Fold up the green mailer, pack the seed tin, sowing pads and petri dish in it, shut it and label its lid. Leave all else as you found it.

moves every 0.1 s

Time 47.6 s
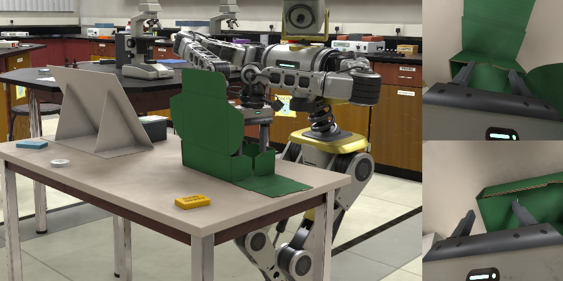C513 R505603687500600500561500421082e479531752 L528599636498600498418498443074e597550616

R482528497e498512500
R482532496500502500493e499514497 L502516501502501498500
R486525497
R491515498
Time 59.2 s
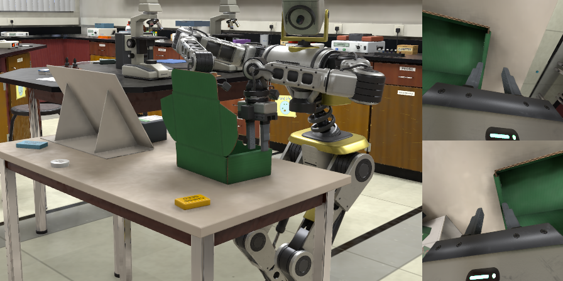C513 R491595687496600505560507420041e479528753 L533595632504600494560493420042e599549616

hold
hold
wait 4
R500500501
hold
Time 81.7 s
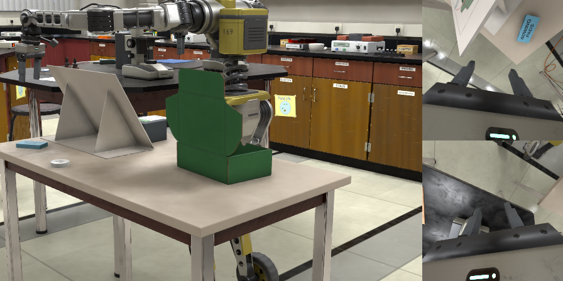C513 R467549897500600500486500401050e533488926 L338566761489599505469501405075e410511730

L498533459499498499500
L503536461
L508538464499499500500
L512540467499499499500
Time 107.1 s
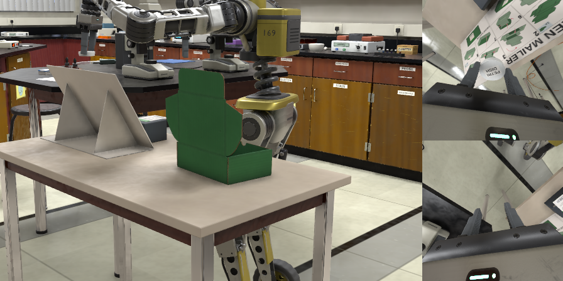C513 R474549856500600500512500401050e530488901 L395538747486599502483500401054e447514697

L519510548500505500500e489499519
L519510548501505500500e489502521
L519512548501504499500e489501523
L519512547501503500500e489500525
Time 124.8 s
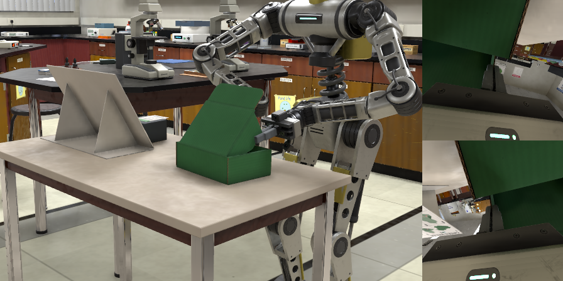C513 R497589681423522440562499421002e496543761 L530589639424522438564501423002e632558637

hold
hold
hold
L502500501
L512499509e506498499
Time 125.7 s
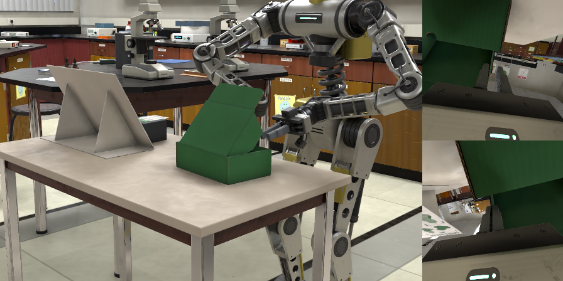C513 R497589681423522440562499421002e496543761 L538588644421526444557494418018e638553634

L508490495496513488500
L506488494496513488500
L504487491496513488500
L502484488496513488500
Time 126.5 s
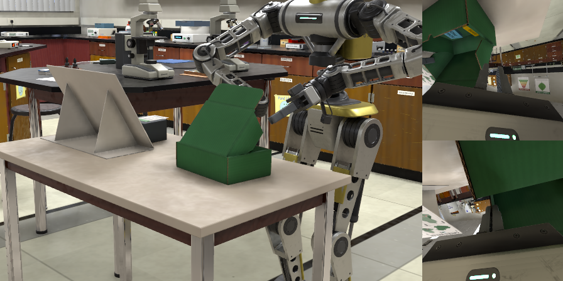C513 R497589681423522440562499421002e496543761 L541575635418548470517471406018e650525624

L486473482496513488538
L482473485496513489500
L478473490496513489500
L475477499496513488500
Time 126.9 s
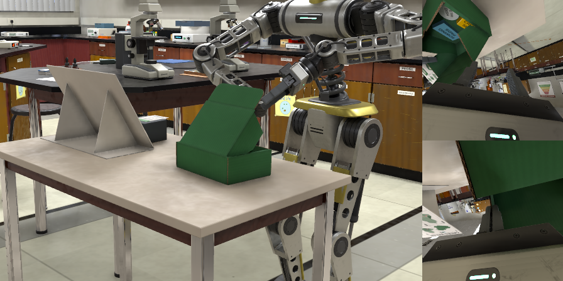C513 R497589681423522440562499421002e496543761 L533562628423562484490463407064e645517620

L475481508496514488500
L476487516496514488500e462490493
L478491522496513488500e460489495
L480494526496513488500
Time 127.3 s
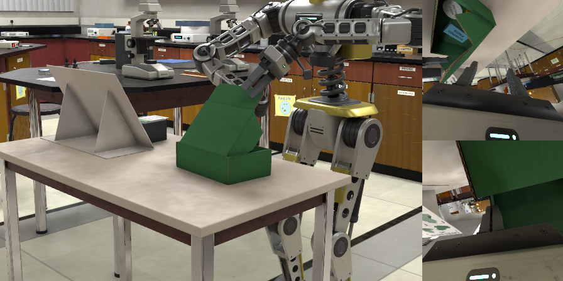C513 R497589681423522440562499421002e496543761 L523555633433574494465462414064e629513617

L482496528496513489500
L484497529496513489500
L486498529496513489500
L491501528496511490500
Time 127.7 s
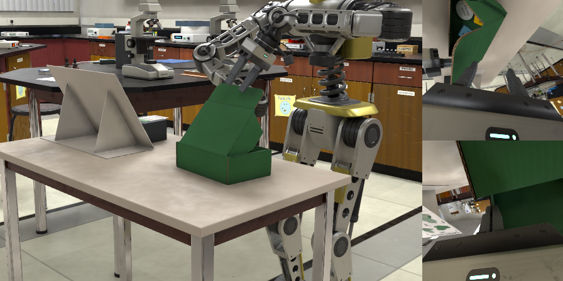C513 R497589681423522440562499421002e496543761 L516553646446584502443465426064e612510618

L497506525496509491500
L504513519494505492500
L508520515491501491500
L507525511488500490500e474497509
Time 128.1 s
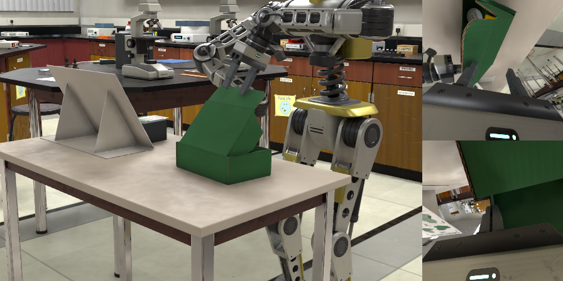C513 R497589681423522440562499421002e496543761 L516557654456590499433467433064e602508620

L503529509487500489500
L501532504487500490500
L499533499489499492488
L493531493493499496500
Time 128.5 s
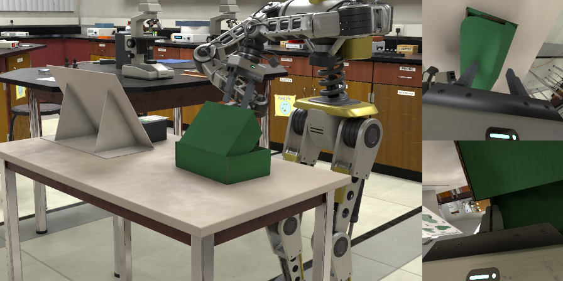C513 R497590681423521440561499421002e496544761 L517570657473594480427466440053e590509625

R501499499 L487526489498500499481
L490521490500500500500
L493513493
L497509497
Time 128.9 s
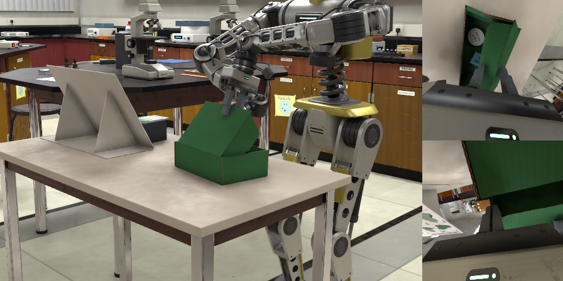C513 R496589681422522441560500420002e496544761 L514576654474594478427466441034e588512627

L499507498
hold
hold
R502499499499498499516 L500505498500500500491
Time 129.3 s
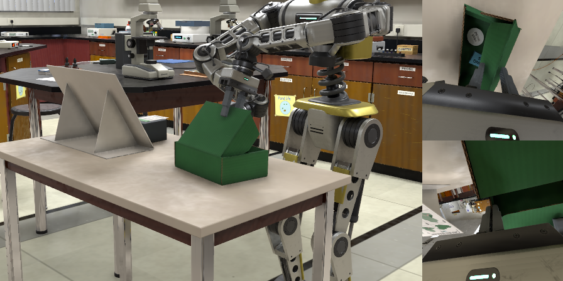C513 R496589681422522441560500420005e496544761 L513577653473594478427465441032e588513627

hold
L500505499501499500500
hold
R505500504500501500500
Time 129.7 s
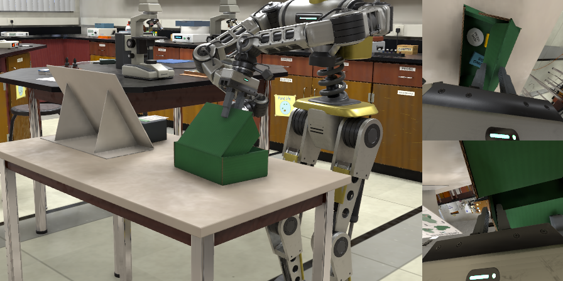C513 R497589681423522440562499421018e496543761 L513577653473594478427465441028e588513627

R517499512501504500500
R519500517501504500500
R508500518e500503506
R493501523e492494516 L500506499499502503500
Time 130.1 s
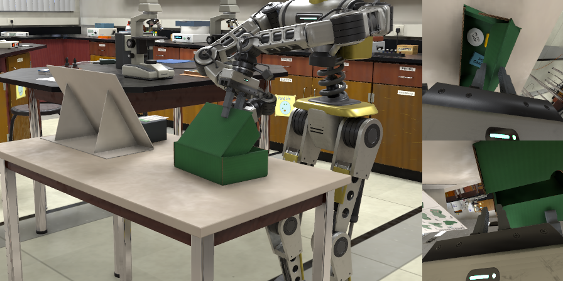C513 R502589688421522443558500419018e497546762 L513577653473593477427464441028e588513627

R482500532502500501500 L500511500495505508500
R478501537505498504500e488491542 L502515502492505511500
R481501536510496507500e491492542 L505517504491503513500
R486502534513495509500e494492541 L507518505491501514500
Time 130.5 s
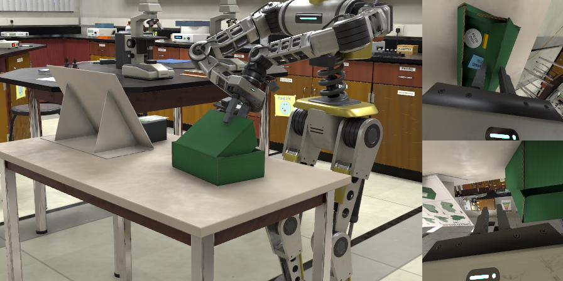C513 R494589704422523442561513422018e492542777 L514583654456584468432445452028e590516626

R487501533514494509500e497491539 L508519504491500515500
R487501533514495510500e499490540 L507519504493500512500
R487501533514495510500e501488539 L506518504
R487501533514494509500e505488541 L505514504502500498503
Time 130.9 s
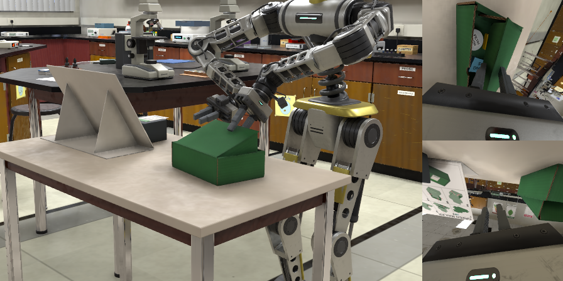C513 R489590716423524441563534431018e492538794 L517589656445574461440433457028e592524627

R487501533514494509500e507487542 L504508503507500491500
R487501534514495510512e509486540 L504504502510500486509
R487501534514495510500e511485538 L505504502511500484500
R487502533514494509500e513484536 L506506503511500484506
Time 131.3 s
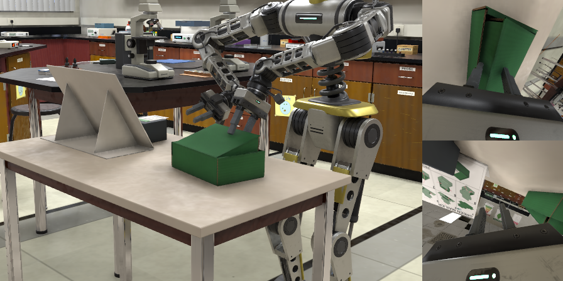C513 R483590733425525439562559448030e495531812 L519592657462588472428453449047e591521626

R487502533514494509500e515483535 L506507505511500485500
R487501533514495510500 L505507504511500485504
R487501533514495510500 L505507504511500484500
R487501533514494509500 L504507503511500484500
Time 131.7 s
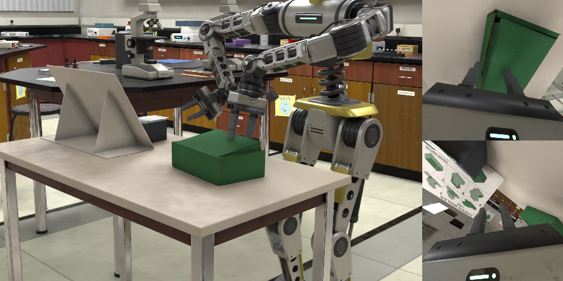C513 R477591747426527439555577468030e501524826 L521594659483598488420479444052e589520627

R487501533514494509500 L503508502511499485500e489502507
R487501533514495510500 L502508501510500485500e488502508
R487502534514495510500 L501508500509500486500
R487502534514495509500 L500508500507500490500
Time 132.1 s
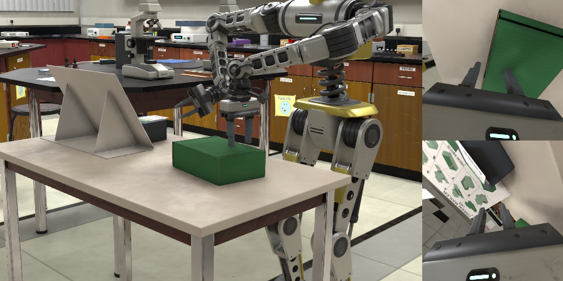C513 R471591761427530438545589490030e508516835 L521597659504600503419504442051e584521631

R487501533514494509500 L500507500
R487501533514494509500 L501500500
R487501533514495509500 L501491500
R487501533514495510500 L500478498
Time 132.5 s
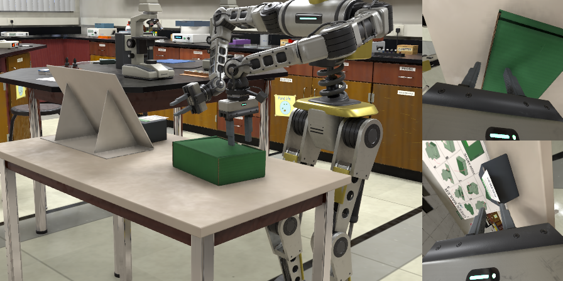C513 R466592774428532439534594509030e515510841 L522596659505600504419507442051e583521631

R488501533514494510500 L501469494
R490501525511496507500 L502467491
R493501511 L503468489
R497501501501500501500 L502474490e505484495
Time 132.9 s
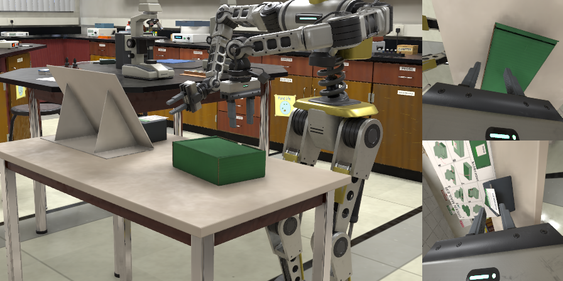C513 R461592784428534439523594525030e518508843 L523581655505600504419506442051e586515628

L501483494
L501492497
hold
hold
hold
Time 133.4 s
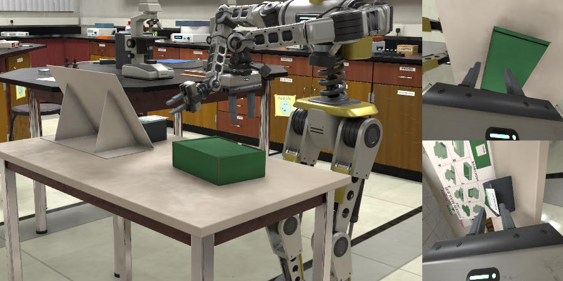C513 R461592784428533440522594525030e517508843 L523578654505600504419507442051e587512627

L500500500
R499501498
R493506491
R486510484
R484510483
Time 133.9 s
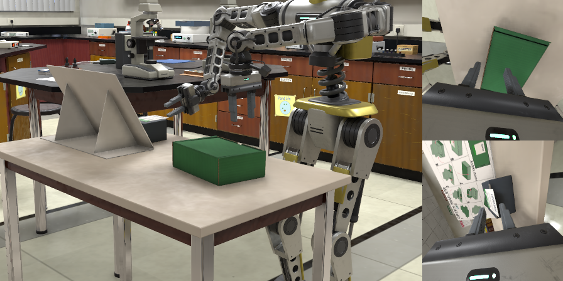C513 R459594780428533439522594525030e514511840 L523578654505600504419507442051e587512627

R486506486
R489503487
R490502488
R493501493
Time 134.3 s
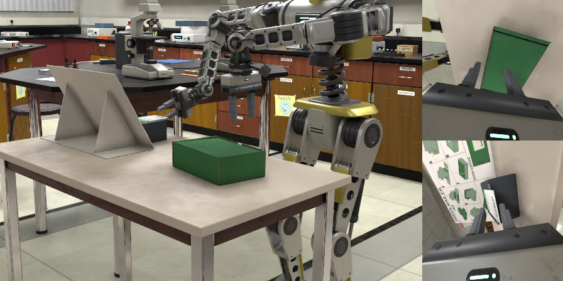C513 R453596774428533439522594525030e510514837 L523578654505600504419507442051e587512627

hold
hold
R501500500500499500470
hold
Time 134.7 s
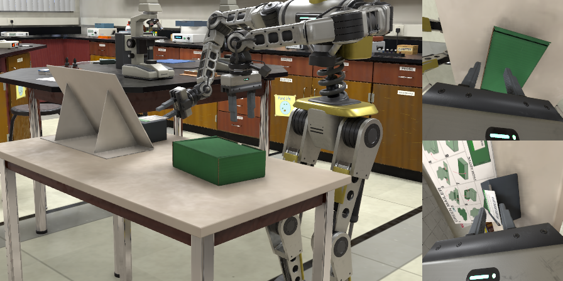C513 R453596774428533439522594525019e509514837 L523578654505600504419507442051e587512627

R500500500
hold
hold
hold
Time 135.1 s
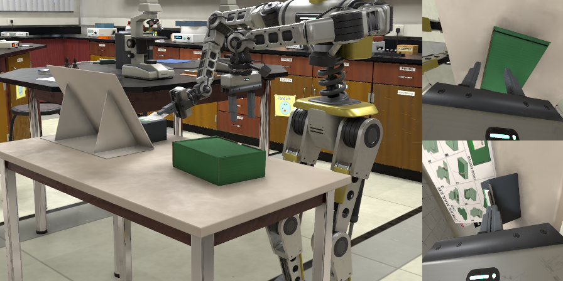C513 R453596774428533439522594525000e509514837 L523578654505600504419507442051e587512627

R498488498 L489505491500500504460
R496475496 L479510483500499508460
R493467493 L475512479499499510460
R493467491 L475512479499500511478
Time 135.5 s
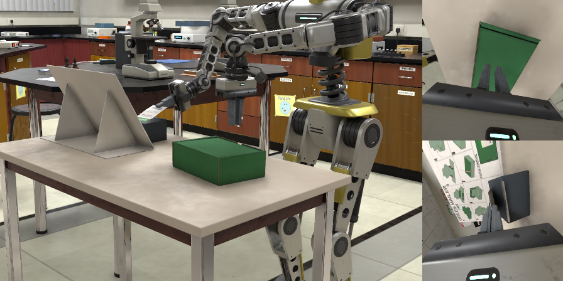C513 R451588772428534439522594526000e513510840 L516581648496600503419499441011e587514628

R497469486 L475512480499500511500
R502473480 L475511479499499511500
R512483470 L475511479499499511500
R521492461 L476511481499500510500e498506503
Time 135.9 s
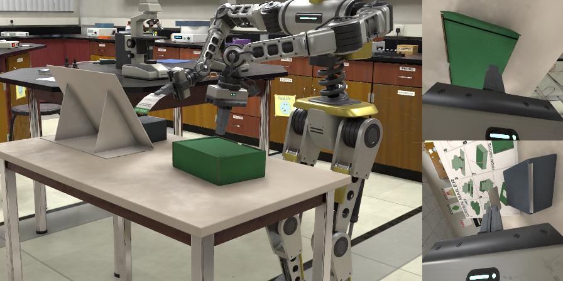C513 R453577763428534439522594525000e516508842 L505586639480598502421485441000e586519629

R525497457 L485507488499500506500
R526498457
R526498457
R526498456
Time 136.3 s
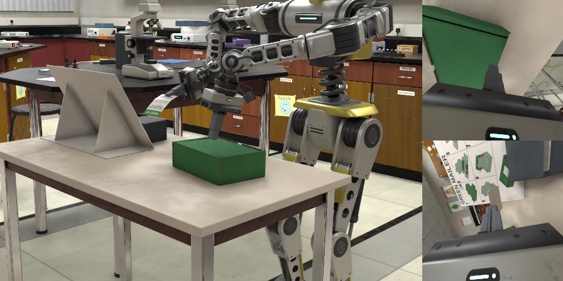C513 R464575745428533439522594525000e508514836 L501588636475597501421480441000e585519629

R526498456
R526499456e472519464
R525499456500501500500e472521457
R523499456500502500500
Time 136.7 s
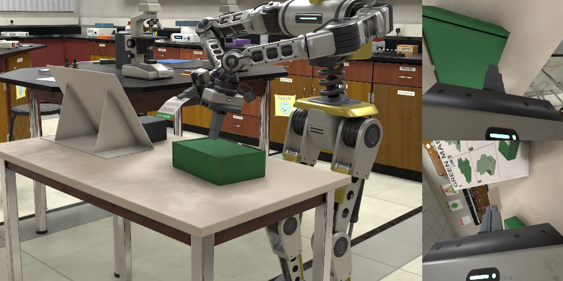C513 R474575728428533439522594526000e497522820 L501588636475597501421480441000e585519629

R523501456500503500500
R522501456500503500500
R521501455500504500500e490525441
R520503455500505500500e495524438
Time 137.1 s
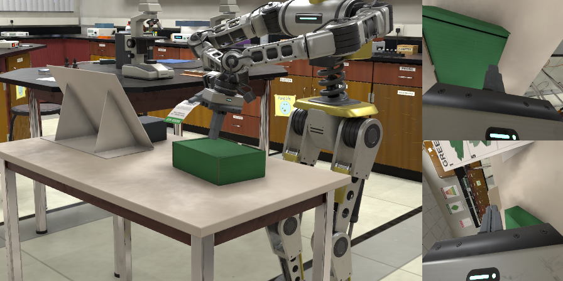C513 R484575709426534442523594525000e491534796 L501588636475597501421480441000e585519629

R520503454500505500500e502523439 L500501500
R519503454500505500500e508521441
R519503454500505500500e513519443
R520504455500505500500e518517445
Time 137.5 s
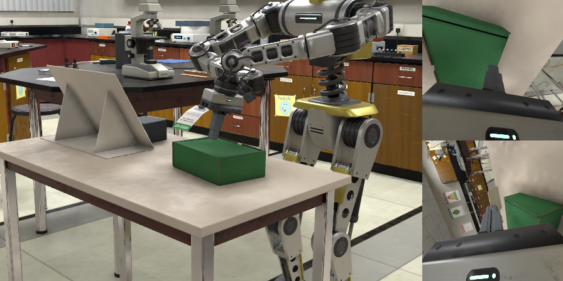C513 R493577687421534449525594523000e494543771 L501588636475597501421480441000e585520629

R520503455499505500500e522513447
R519503455499505500500
R518504457500505499500
R517503463500504499500
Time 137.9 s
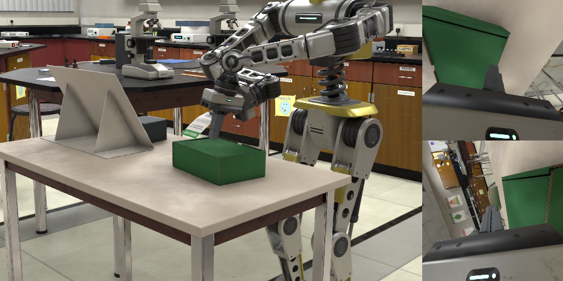C513 R502578668417534456527594520000e505549749 L501588636475597501421480441000e585519629

R511502475500502500500
R506503487
R502503495500500500500
hold
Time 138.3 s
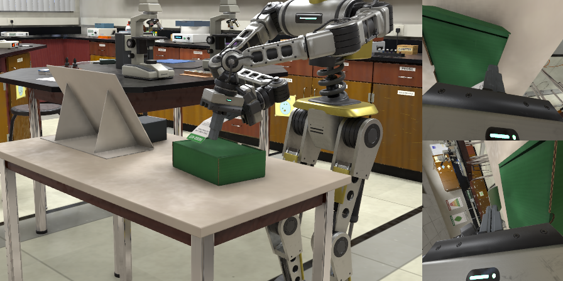C513 R505580661416534458528594520000e511550742 L501588636475597501421480441000e585519629

hold
hold
R503507503
R506514505
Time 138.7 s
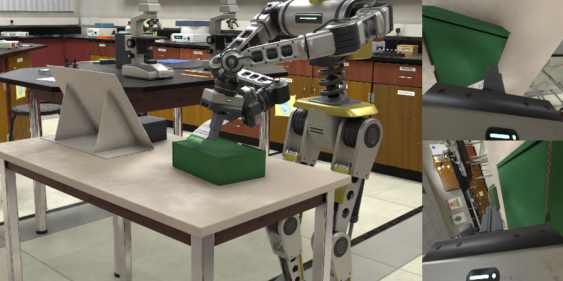C513 R506581661416534458528594520000e511550742 L501588636475597501421480441000e585519629

R507517505
R507517505 L499500502
R507518505e506506500 L492503511497500498500
R506517504500501500500e506505499 L485507522495500496500
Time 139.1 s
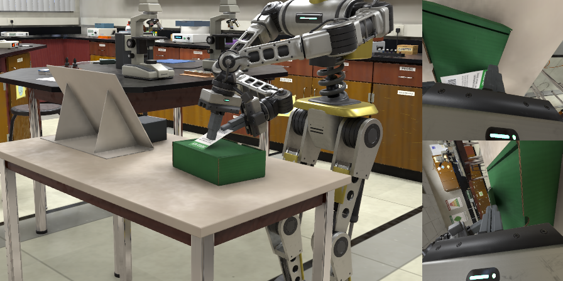C513 R509588663416533458528594519000e513554743 L500589638476597499421480442000e583519631

R505518504 L482508528493501496500
R504517503 L483509527493501496500
R503511501 L487510521495500497500
L491512514496500498500
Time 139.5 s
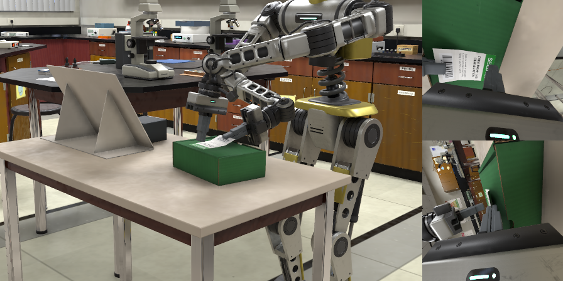C513 R510595664415534459528594519000e516556743 L492593649482598490420480444000e572521641

L495513507
L497513504499500499500
L499508501
L499503501
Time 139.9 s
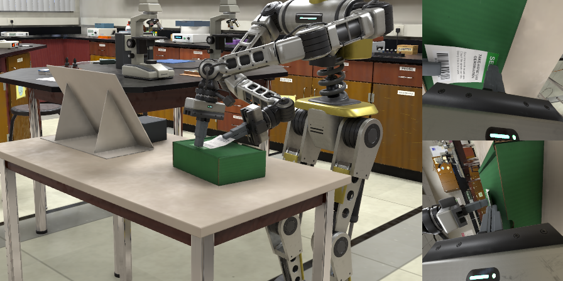C513 R510595664415534459528594519000e516556743 L491597651483598488419480444000e569523645

hold
R500500500
R500500500500500500514
R500498500
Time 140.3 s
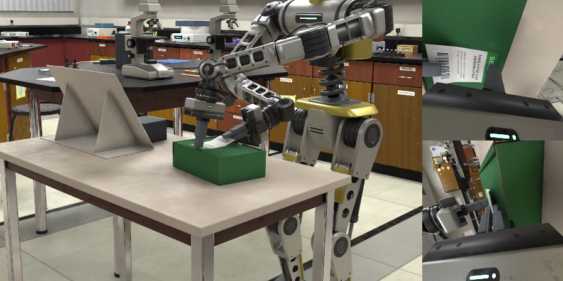C513 R510595664415533459528594519004e516556743 L491597651484598488419480444000e569523645

R501496501
R504497502
R506498504
R509500506
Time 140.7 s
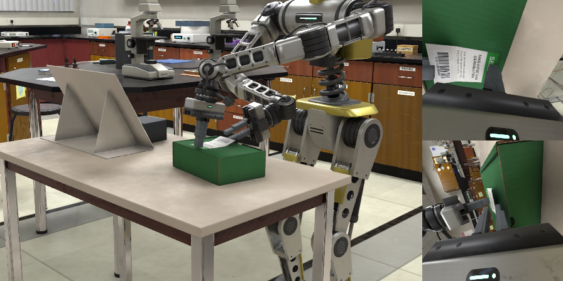C513 R512593666415534459528594519014e516556743 L491597651483598489419480444000e569523645

R513500509
R519501513
R522503515
R516512511
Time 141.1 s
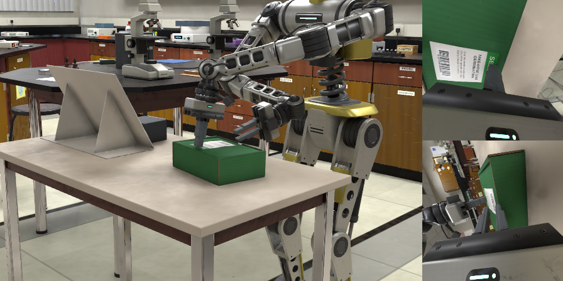C513 R520594671415534459528594519014e518559745 L491597651483598488419480444000e569523645

R508521506e508507501 L501503501
R500523500e506504500 L508503505501500498500
R496520497 L515503510502500497500
R496512498 L519504512503500496500
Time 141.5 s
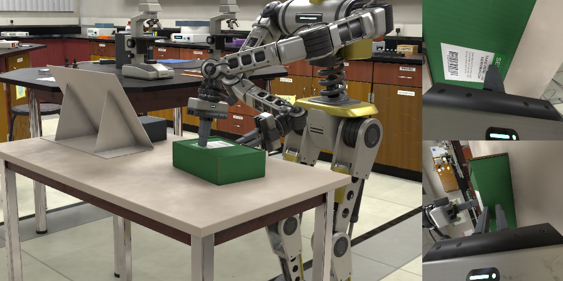C513 R521603671415533459528594519014e521561745 L495597654486598490419482444000e570523643

R497506499 L519504512503500496500
L520504513503500495500
L521504514503500495500e506498493
L520504513503500495500
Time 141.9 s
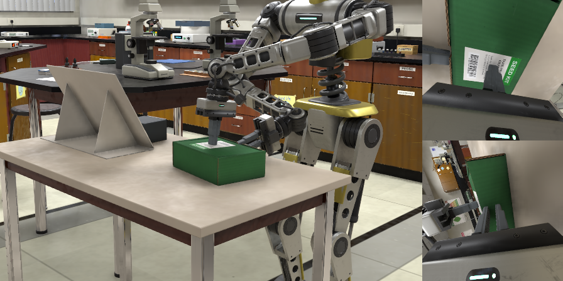C513 R521603671415533459528594519014e522562745 L502597659491599493418488444000e573523640

L520504513503500495500
L521504513503500495500
L520504513503500495500
L513503508
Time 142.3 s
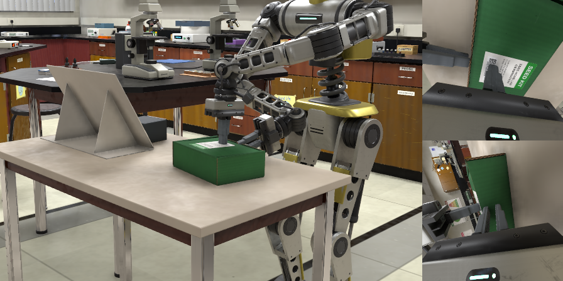C513 R521603671415534459528594519014e522562745 L510598664495600497418494443000e575523638

L506503504502501498500
hold
hold
R502496504 L501492499
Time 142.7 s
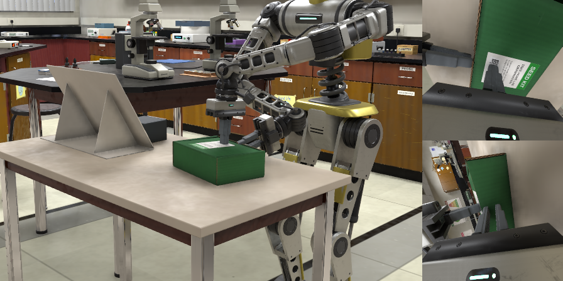C513 R521603671415534459528594519014e522562745 L510598664496600498418495443000e576523637

R505491510500500499500 L501481495
R502485517503498495500 L507473482501500502500
R495479521505497490500 L518475470503499504500e531484473
R490475523507498487500 L524477462504499504500
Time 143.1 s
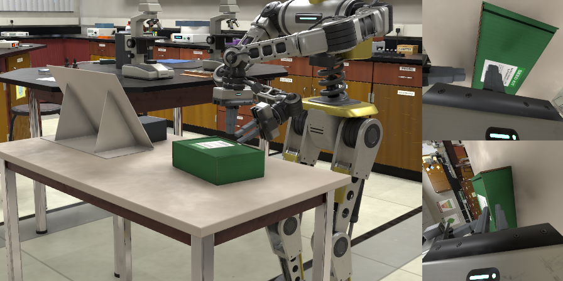C513 R521597678419542458535591524014e515560751 L514589657494600500418495443000e583518630

R489474523507498487540 L526477461504500504540
R487474524507498487540 L527477462504500505540
R486473523507498487540 L527477462504500505540
R486473522508498486523e476481523 L527477463504500504540
